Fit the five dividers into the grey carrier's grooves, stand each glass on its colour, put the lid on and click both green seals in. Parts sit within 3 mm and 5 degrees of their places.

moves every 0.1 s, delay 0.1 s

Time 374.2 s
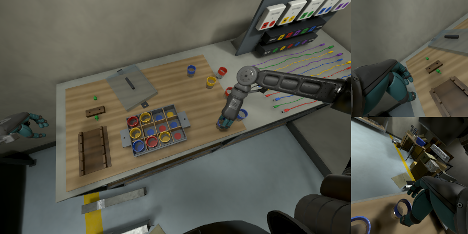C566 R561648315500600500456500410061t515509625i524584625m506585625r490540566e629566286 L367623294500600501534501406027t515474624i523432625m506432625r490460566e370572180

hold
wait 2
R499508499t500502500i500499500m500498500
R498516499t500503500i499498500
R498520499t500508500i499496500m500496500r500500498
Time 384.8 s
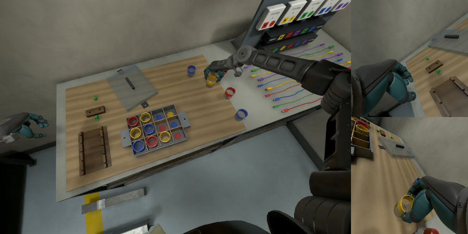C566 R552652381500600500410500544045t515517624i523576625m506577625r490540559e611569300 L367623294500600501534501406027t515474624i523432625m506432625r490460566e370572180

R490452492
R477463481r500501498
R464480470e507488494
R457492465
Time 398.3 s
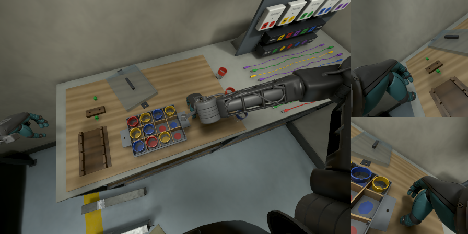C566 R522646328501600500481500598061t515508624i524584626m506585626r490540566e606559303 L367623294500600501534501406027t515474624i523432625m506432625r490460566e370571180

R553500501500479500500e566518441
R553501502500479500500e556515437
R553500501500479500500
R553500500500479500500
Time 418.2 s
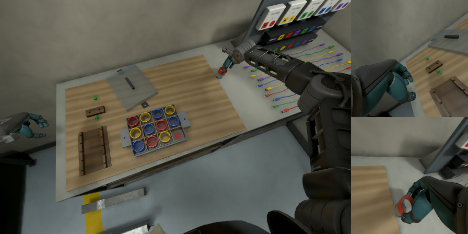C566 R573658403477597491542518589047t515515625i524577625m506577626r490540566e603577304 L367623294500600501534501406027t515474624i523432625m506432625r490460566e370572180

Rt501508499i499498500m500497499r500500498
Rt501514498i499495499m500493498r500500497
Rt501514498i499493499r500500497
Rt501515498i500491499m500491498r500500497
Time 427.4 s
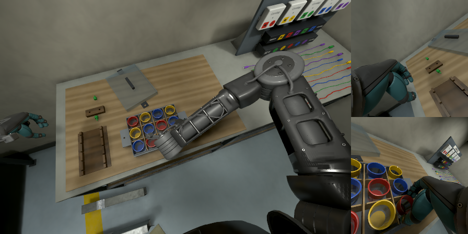C566 R503653301501600501544499590058t515510625i523583626m506583626r490540564e565568313 L367623294500600501534501406027t515474624i523432625m506432625r490460566e370572180

R500478500
R500484500
R500491500
hold
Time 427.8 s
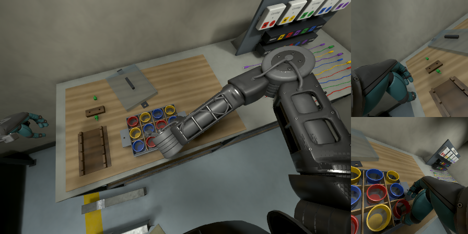C566 R503646301501600501544499590057t515511625i523583626m506583626r490540566e567565313 L367623294500600501534501406027t515474624i523432625m506432625r490460566e370572180

R500500500
hold
B500501500
B500505502
B500513506
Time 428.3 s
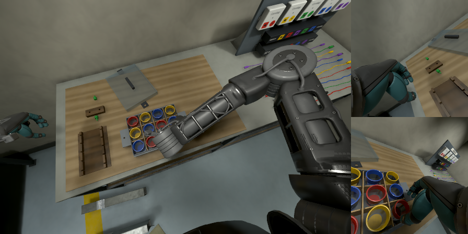C566 R503646301501600501544499590057t515511625i523583626m506583626r490540566e567565313 L367623294500600501534501406027t515474624i523432625m506432625r490460566e370572180

B500523510
B500533515
B501542519
B501550523
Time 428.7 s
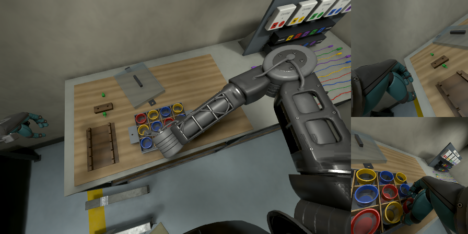C566 R503646301501600501544499590057t515511625i523583626m506583626r490540566e570565313 L367623294500600501534501406027t515474624i523432625m506432625r490460566e372572181

B502557525
B503564528
B505569530
B507573532
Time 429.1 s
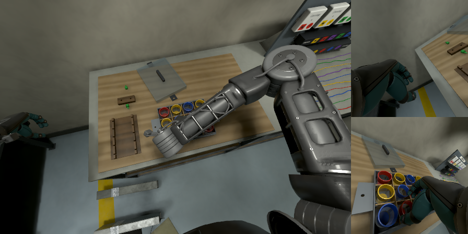C566 R503646301501600501544499590057t515511625i523583626m506583626r490540566e571565313 L367623294500600501534501406027t515474624i523432625m506432625r490460566e373572182

B509574533
B510575534
B511574534
B513572533
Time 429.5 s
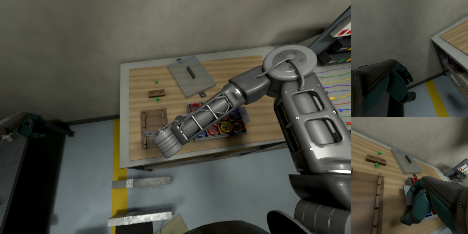C566 R503646301501600501544499590057t515511625i523583626m506583626r490540566e572565313 L367623294500600501534501406027t515474624i523432625m506432625r490460566e374572182

B515569531
B515564529
B515558527
B514551524
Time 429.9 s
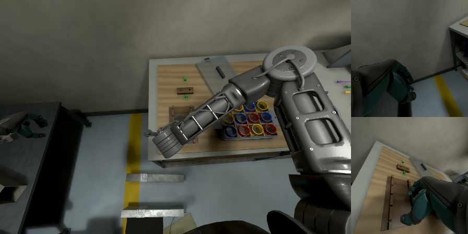C566 R503646301501600501544499590057t515511625i523583626m506583626r490540566e571565313 L367622294500600501534501406027t515474624i523432625m506432625r490460566e373572181

B513543520
B511535516
B508526512
B505516508
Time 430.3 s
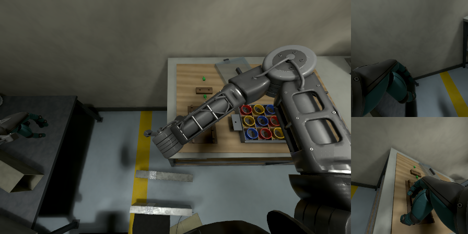C566 R503646301501600501544499590057t515511625i523583626m506583626r490540566e567565313 L367622294500600501534501406027t515474624i523432625m506432625r490460566e371572180

B503507504
hold
hold
hold
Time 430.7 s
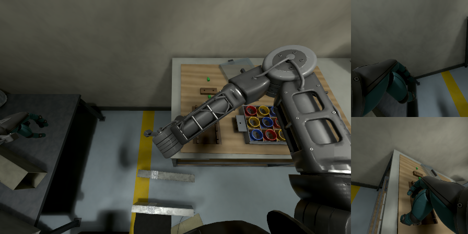C566 R503646301502600501544499590057t515511625i523583626m506583626r490540566e567565313 L367623294500600501534501406027t515474624i523432625m506432625r490460566e370572180

hold
hold
hold
hold
R510500509500502500500t500512500i500489500m500488500
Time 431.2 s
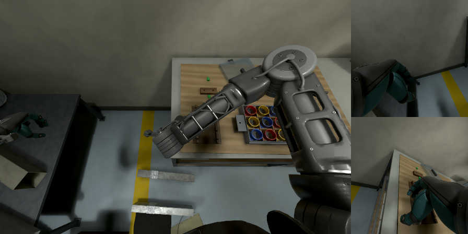C566 R503646301501600501544499590057t515511625i523583626m506583626r490540566e567565313 L367623294500600501534501406027t515474624i523432625m506432625r490460566e370572180

R522500520500505500500
R535500531500508500500t500506500i500493500m500493500
R541500537500509500500t500504499i500497499m500497499e545492494
R544500541500510500500t500502500i500497500m500498500e547492491
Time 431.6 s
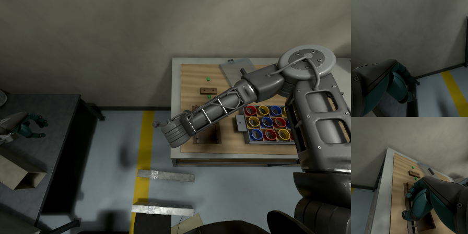C566 R512646310501600500551499586037t515521625i523573626m506573626r490540566e576564313 L367623294500600501534501406027t515474624i523432625m506432625r490460566e370572180

R545499542500510500500t500503499m500497499e546494488
R546500541500510500500t500501500m500499500e543495486 Le501500500
R546500541501510500500t500505499i500498499m500497499
R546499542501510500500t500500501i501500500m500500501
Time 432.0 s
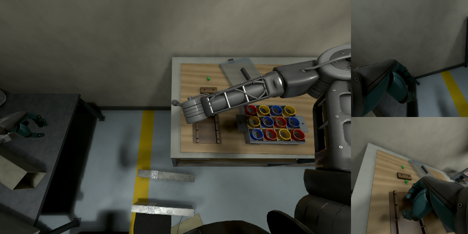C566 R532646328501600500563499577030t515524624i523570625m506570625r490540566e598561307 L367622294500600501534501406027t515474624i523432625m506432625r490460566e370572180

R546501541500510500500
R546499541500510500500t500498500i500501500e528500485
R546499541500510500500t500499500e524498486
R545499541501510500500e517498489
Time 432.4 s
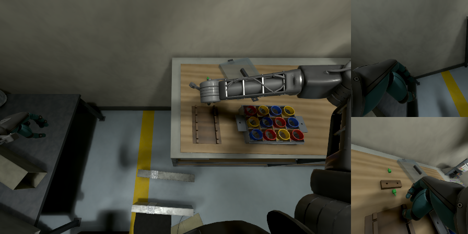C566 R548646343501600500572499569031t515524624i524570625m506570626r490540566e608561302 L367623294500600501534501406027t515474624i523432625m506432625r490460566e370572180

R545500541501510500500e514500491
R546500541501510500500e512502492
R546500541500510500500e509502494
R546500541500510500500e503503498
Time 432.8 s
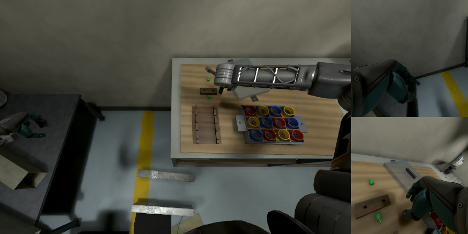C566 R569646361501600500582500557032t515523625i524570625m506570626r490540566e615562298 L367623294500600501534501406027t515474624i523432625m506432625r490460566e370572180

R545499541500511500500e499503501
R545499541501510500500e496502503
R545499541501510500500
R545500541501510500500
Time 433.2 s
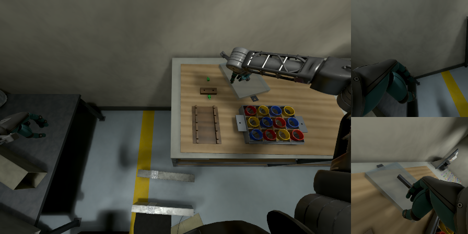C566 R587646378500600500590500545032t515523625i524570625m506570626r490540566e614562299 L367623294500600501534501406027t515474624i523432625m506432625r490460566e370572180

R544500540501510500500
R541500538501510500500
R537501534500510500500
R526508525
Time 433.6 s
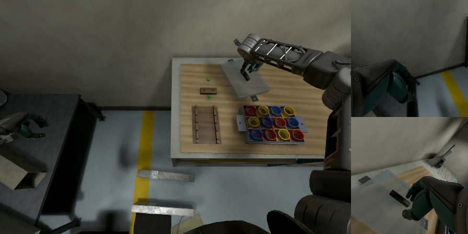C566 R602646391500600500594500533032t515523625i524570625m506570626r490540566e609565302 L367623294500600501534501406027t515474624i523432625m506432625r490460566e370572180

R516513514501503500500
R507512505
hold
hold
